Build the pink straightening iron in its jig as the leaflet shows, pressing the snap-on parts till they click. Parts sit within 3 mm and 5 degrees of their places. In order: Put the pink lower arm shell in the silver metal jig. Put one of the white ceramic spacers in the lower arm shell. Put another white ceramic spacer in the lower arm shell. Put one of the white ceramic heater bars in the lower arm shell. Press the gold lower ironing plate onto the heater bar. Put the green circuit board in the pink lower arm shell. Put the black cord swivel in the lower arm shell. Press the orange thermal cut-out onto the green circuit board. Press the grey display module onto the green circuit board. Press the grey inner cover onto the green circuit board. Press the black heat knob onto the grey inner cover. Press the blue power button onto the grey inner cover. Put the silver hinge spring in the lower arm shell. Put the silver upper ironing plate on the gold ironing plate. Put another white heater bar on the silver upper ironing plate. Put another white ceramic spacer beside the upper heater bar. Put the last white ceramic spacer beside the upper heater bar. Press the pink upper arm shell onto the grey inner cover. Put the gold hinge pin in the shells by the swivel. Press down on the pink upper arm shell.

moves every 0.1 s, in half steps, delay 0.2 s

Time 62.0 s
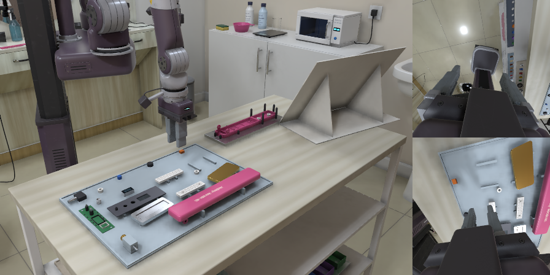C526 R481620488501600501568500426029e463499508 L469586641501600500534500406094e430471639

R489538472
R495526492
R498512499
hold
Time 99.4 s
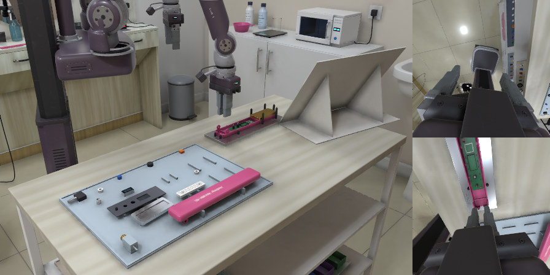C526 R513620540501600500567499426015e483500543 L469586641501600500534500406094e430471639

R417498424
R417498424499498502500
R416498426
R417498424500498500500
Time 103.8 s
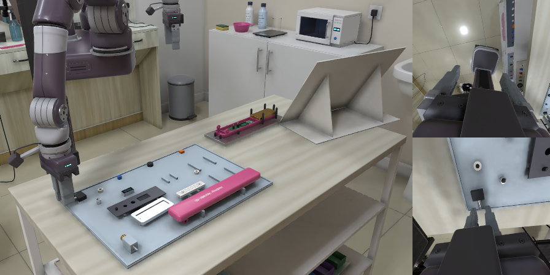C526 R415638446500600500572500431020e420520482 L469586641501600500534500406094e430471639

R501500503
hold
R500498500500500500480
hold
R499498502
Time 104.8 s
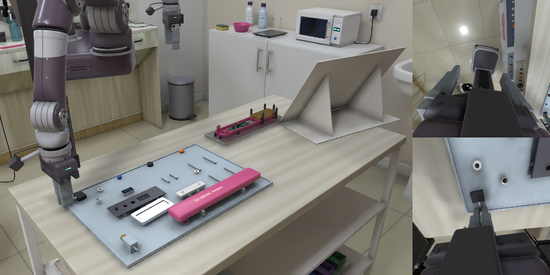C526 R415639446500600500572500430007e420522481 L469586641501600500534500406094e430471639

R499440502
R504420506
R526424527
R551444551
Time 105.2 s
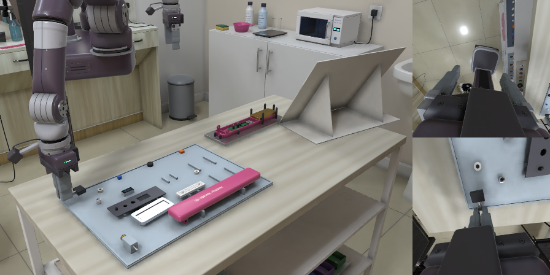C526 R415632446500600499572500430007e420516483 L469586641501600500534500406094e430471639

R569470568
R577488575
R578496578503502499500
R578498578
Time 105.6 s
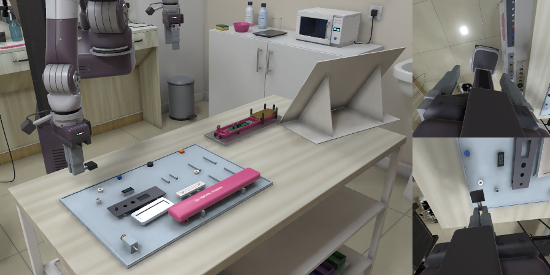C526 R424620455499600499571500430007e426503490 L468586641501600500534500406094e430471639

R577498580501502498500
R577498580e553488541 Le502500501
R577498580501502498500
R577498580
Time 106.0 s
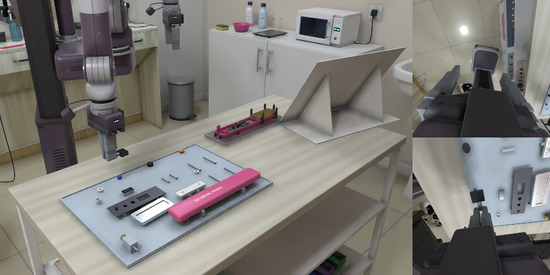C526 R441620471499600499571500429007e437498497 L469586641501600500534500406094e430471639

R578498578
R578500578503502499500
R576500577
R578498578
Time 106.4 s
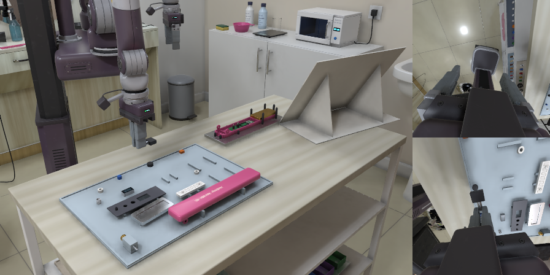C526 R460620490499600499570500428007e453496509 L469586641501600500534500406094e430471639

R578498578
R578498578501502498500
R578498578
R578500578
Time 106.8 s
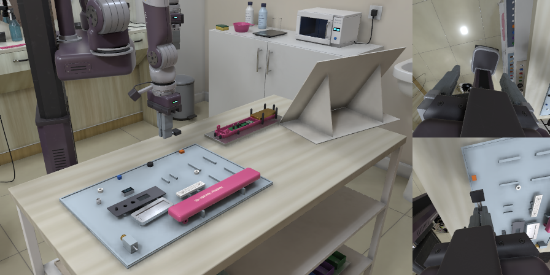C526 R475620504499600499569500428007e463496517 L469586641501600500534500406094e430471639

R578500578503502499500
R580500577
R578506576
R573514574
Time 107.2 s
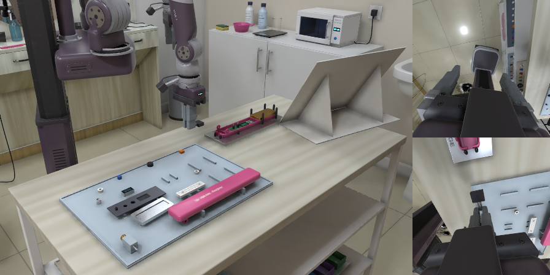C526 R494620523499600499568500427007e476497532 L469586641501600500534500406094e430471639

R552532556
R531548533
R514542514501502498500
R505526504
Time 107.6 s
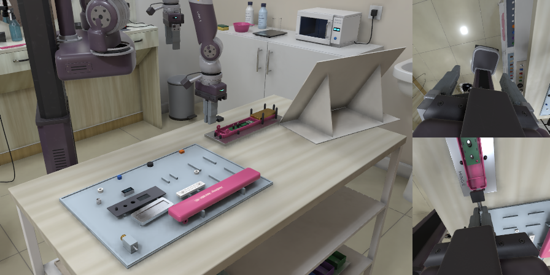C526 R507624535499600499568500427007e482502540 L469587641501600500534500406094e430471639

R499512502501500498500
hold
hold
hold
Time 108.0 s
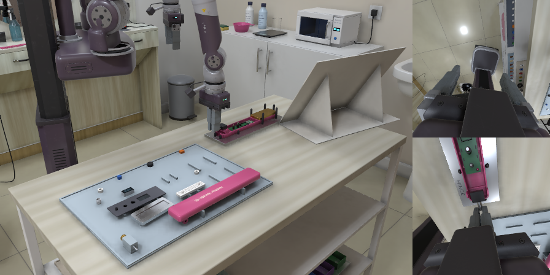C526 R509631537500600500567500426007e486508540 L469586641501600500534500406094e430471639

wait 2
R496498499
hold
R496498500
hold
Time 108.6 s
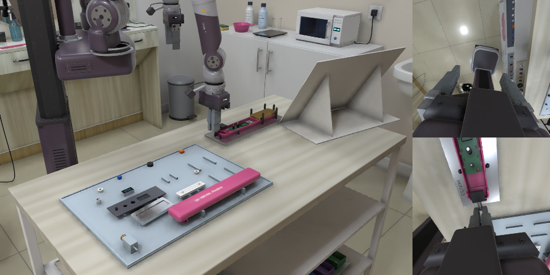C526 R509631537500600500567500426007e486508540 L469586641501600500534500406094e430471639

hold
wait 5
R498504499
R500508500
R500510500
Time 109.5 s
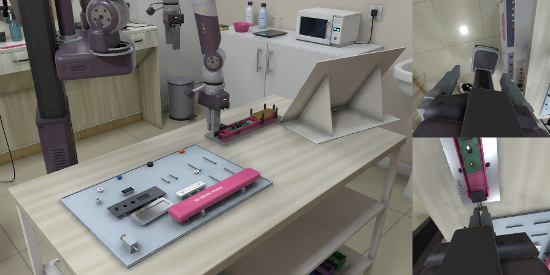C526 R508631537500600500567500426007e486508540 L469586641501600500534500406094e430471639

R500510500
R499510502e497514501 Le502500501
R497510501
R496506499
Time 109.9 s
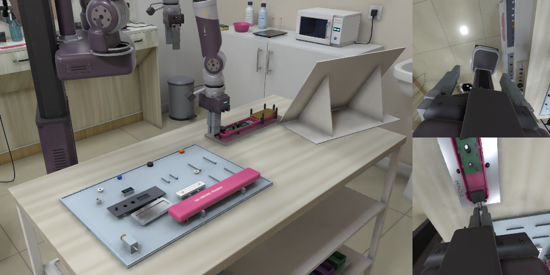C526 R509634537500600500567500426007e487511540 L469586641501600500534500406094e430471639

R495502496
R495500496
R494498498
hold
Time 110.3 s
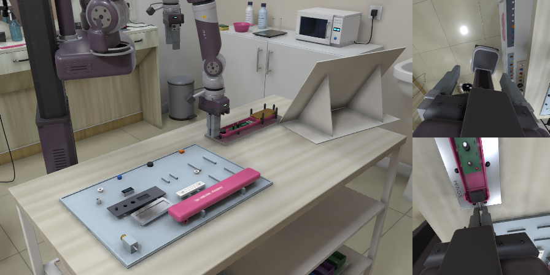C526 R509635536500600500567500426007e487512539 L469586641501600500534500406094e430471639

hold
R494498498500500500500
hold
hold
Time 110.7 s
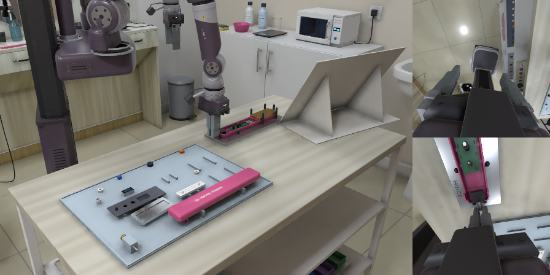C526 R509635536500600500567500426007e487512539 L469587641501600500534500406094e430471639

R496500500
R497502501
R499504502
R499506502
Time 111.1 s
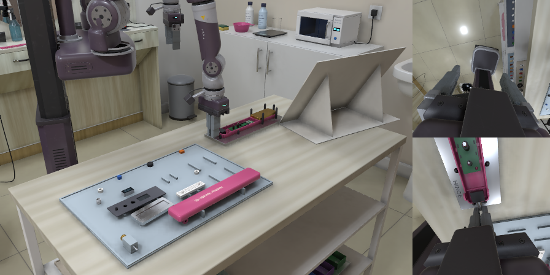C526 R509635536501600500567500426007e487512539 L469586641501600500534500406094e430471639

R497506501
R497504501
hold
hold
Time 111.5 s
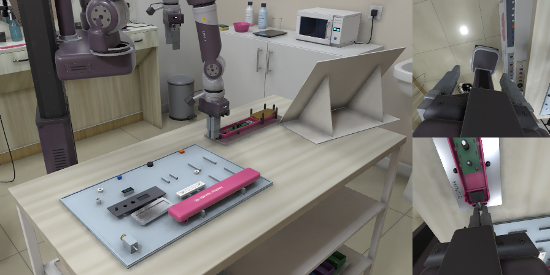C526 R509637536500600500567500426007e487513540 L469586641501600500534500406094e430471639

hold
R497502501500500500516
hold
hold
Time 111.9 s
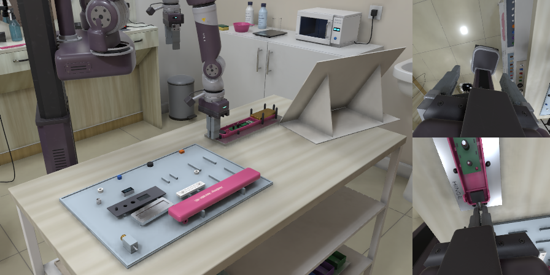C526 R509637537500600500567500426018e487514540 L469587641501600500534500406094e430471639

hold
hold
hold
R498484499
R498468499
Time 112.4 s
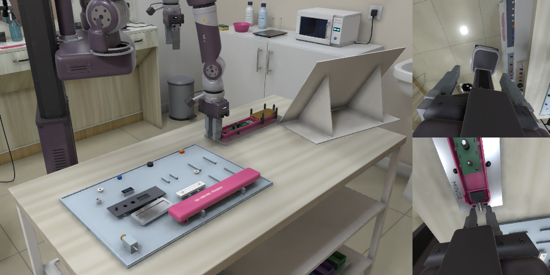C526 R509637537500600500567500426023e488514540 L469586641501600500534500406094e430471639

R498442499
R492424497500502500500
R485434490500510500500
R476458485499520502500
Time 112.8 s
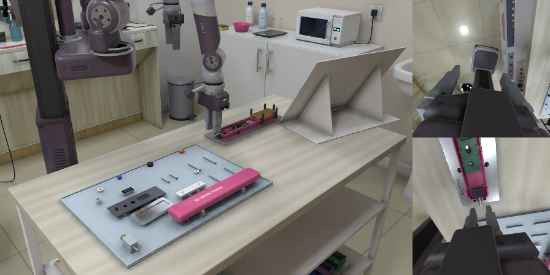C526 R509629536501600500567500426023e485508540 L469587641501600500534500406094e430471639

R480478486499528502500
R485490490499534502500
R485496490500536500500
R483496489500536500500
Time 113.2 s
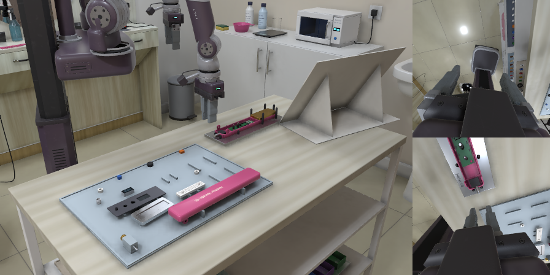C526 R505621533501600500554500416023e479499539 L469586641501600500534500406094e430471639

R479496488500536500500
R476498485500536500500
R476498485500536500500
R476498485499538502500
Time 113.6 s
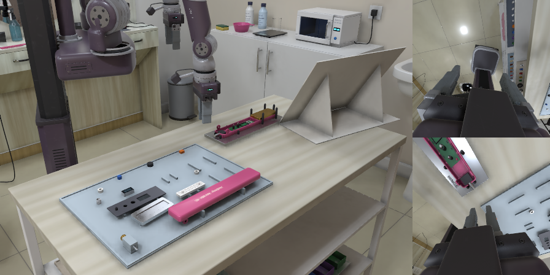C526 R501620530501600500526500403023e477498536 L469586641501600500534500406094e430471639

R476498485499538502500
R477498483500536500500
R476498485498536499500
R474498484498536499500
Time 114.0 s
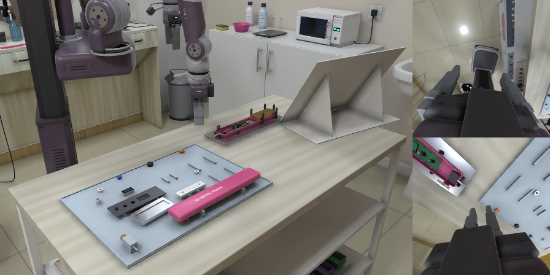C526 R496620527500600500498500400023e475497533 L469586641501600500534500406094e430471639

R474498484500536500500
R476498485500536500500
R480498486499536502500
R481498489499536502500
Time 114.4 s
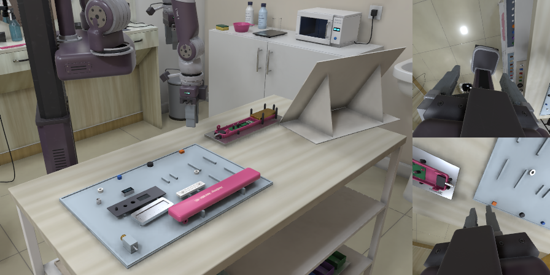C526 R491620523501600500474500403023e473496531 L469586641501600500534500406094e430471639

R485500490500538500500
R488500493500536500500
R489500494500536500500
R489500494500536500500
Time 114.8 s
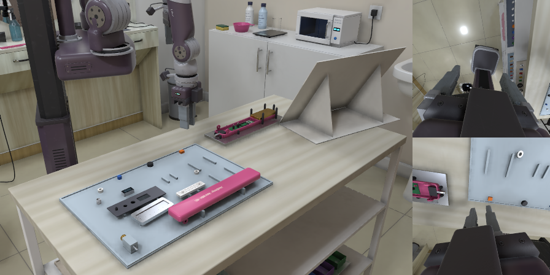C526 R488620521500600500446500416023e471496528 L469586641501600500534500406094e430471639

R483504489498532499500
R478512485498526499500
R474530484500516500500
R476544485e499540478 Le502500501
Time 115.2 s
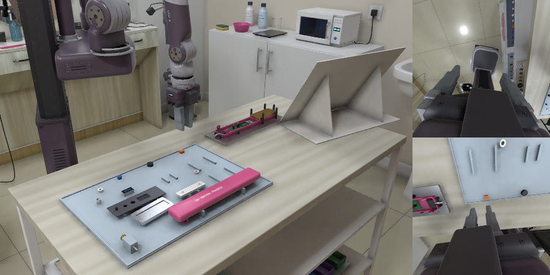C526 R485622518500600500428500431023e470497526 L469586641501600500534500406094e430471639

R485538490e496538488 Le504500501
R492524497e500524496
Re500512500
R497502503
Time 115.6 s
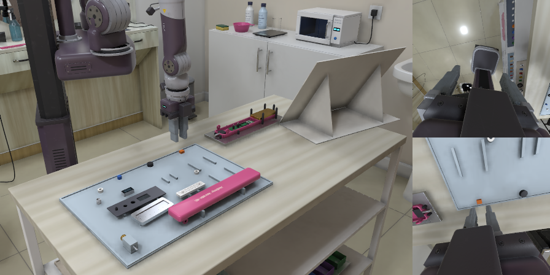C526 R482630516500600500426500433023e470503523 L469586641501600500534500406094e430471639

R497498501
hold
hold
hold
R502510501e499512502 Le502500501
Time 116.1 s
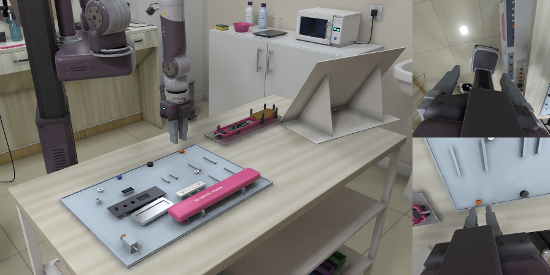C526 R481631516500600500426500433023e470505523 L469586641501600500534500406094e430471639

R506524502e501526503 Le504500501
R504532501e504532500 Le504498501
R501532503
R499524502
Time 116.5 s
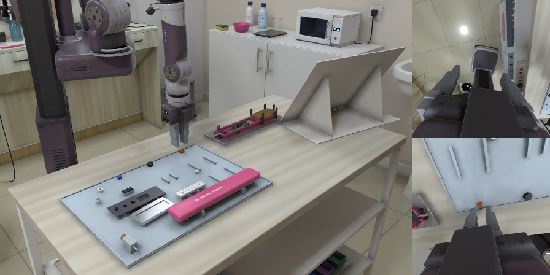C526 R482635516500600500426500433023e471510523 L469586641501600500534500406094e430471639

R499514502
hold
hold
R498498499501500498477
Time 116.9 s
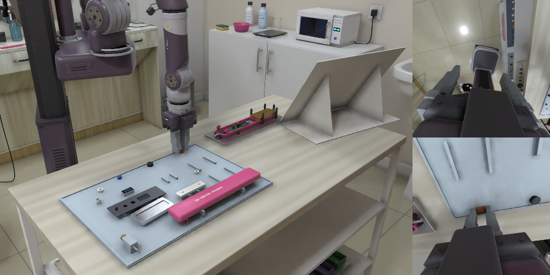C526 R483639516500600500426500433023e472513522 L469586641501600500534500406094e430471639

hold
hold
hold
hold
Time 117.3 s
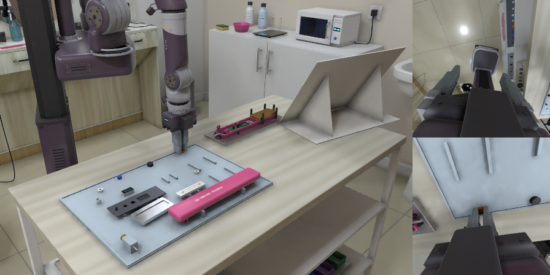C526 R483639516500600500426500433013e472513522 L469586641501600500534500406094e430471639

hold
R497484501
R499466502
R499440504500500500500
R502420505
R515428516499492502500
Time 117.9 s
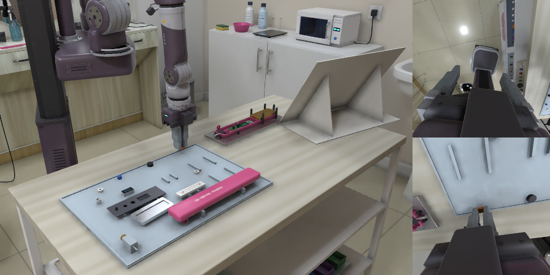C526 R483632516501600500426501433013e469507524 L469586641501600500534500406094e430471639

R529450526501484503500
R534474530502474501500
R532492529502466501500
R538500531500462500500
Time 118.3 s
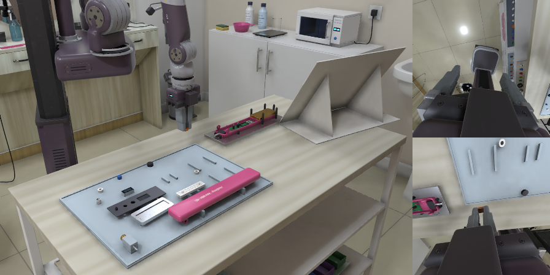C526 R488621521500600500434500425013e467498530 L469586641501600500534500406094e430471639

R542498537501462498500
R545498540501462498500
R547498541501462498500
R547498541503462499500
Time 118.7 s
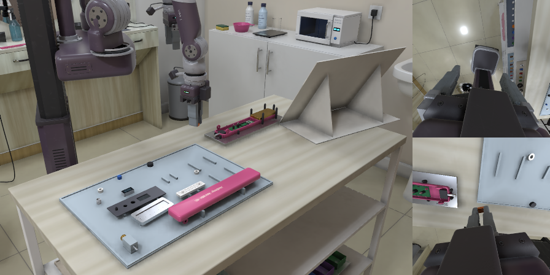C526 R497621528500600500457500410013e472499536 L469586641501600500534500406094e430471639

R547500541503462499500
R547500541500462500500
R547498541500462500500
R549498541501460498500
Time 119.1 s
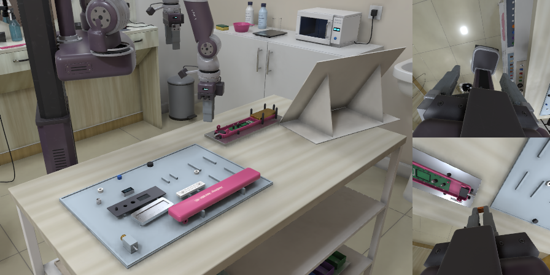C526 R506621536500600500481500402013e476500540 L469586641501600500534500406094e430471639

R547498541501460498500
R547498541501462498500
R545498540503464499500
R547498541503462499500
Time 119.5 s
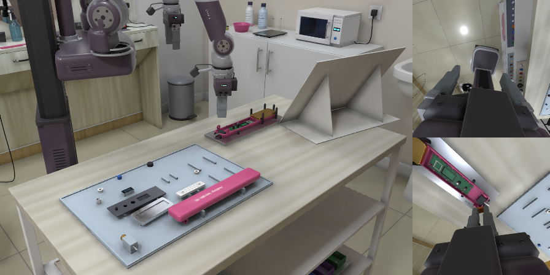C526 R518621546500600499513499401013e482504547 L469586641501600500534500406094e430471639

R547500541501462498500
R547500541501462498500
R543498539501462498500
R532498529500462500500
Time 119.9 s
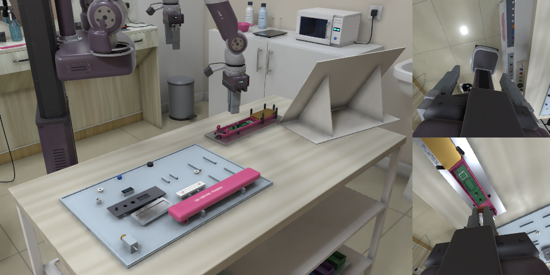C526 R528621555500600500541500409013e487508552 L469586641501600500534500406094e430471639

R519500518500464500500
R521504518501470498500
R528512523501478498500
R527530525500488500500
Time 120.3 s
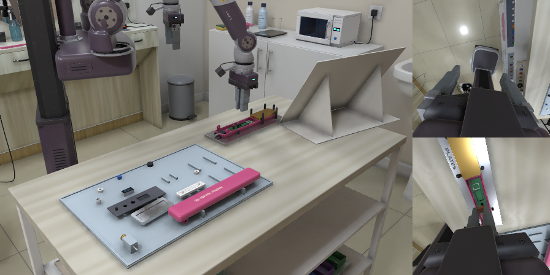C526 R533621559500600500561500421013e489510554 L469586641501600500534500406094e430471639

R522546521
R514542514
R504528506
hold
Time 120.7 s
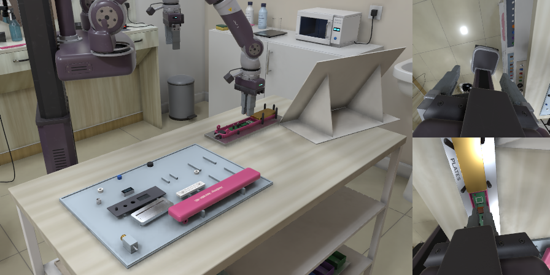C526 R539629564499600500567501426013e494518558 L469587641501600500534500406094e430471639

R494502498
hold
hold
hold
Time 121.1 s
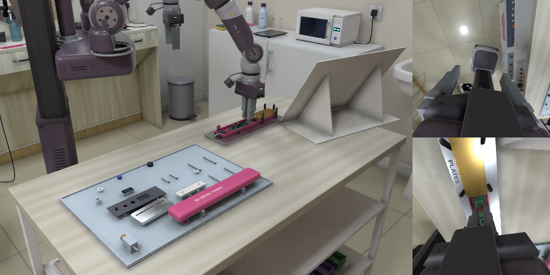C526 R539631564500600500567500426013e495521558 L469586641501600500534500406094e430471639

hold
hold
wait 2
R499500502
R500504504501500498500
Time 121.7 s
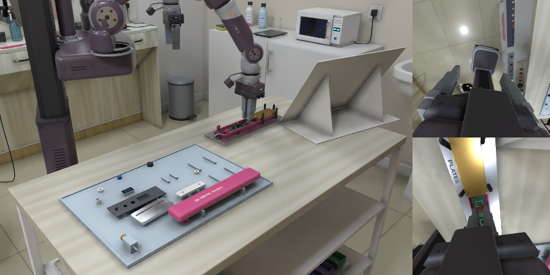C526 R539631564500600500567500426013e495521558 L469586641501600500534500406094e430471639

R500506506499500497500
R498506506
R499508504
R501510503
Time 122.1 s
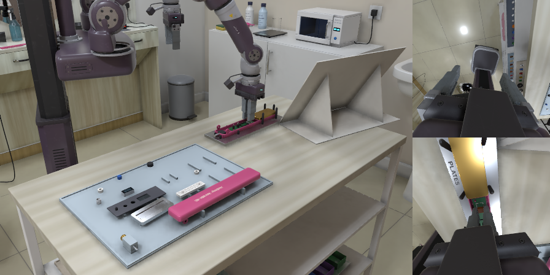C526 R540633565501600499567499426013e495522558 L469586641501600500534500406094e430471639

R503510503
R501508503
R497506501
hold
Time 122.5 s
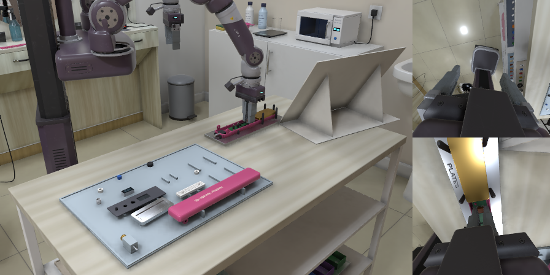C526 R540635566501600499567499426013e496525559 L469586641501600500534500406094e430471639

R496502500
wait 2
R496508499
R496512499
R496516499
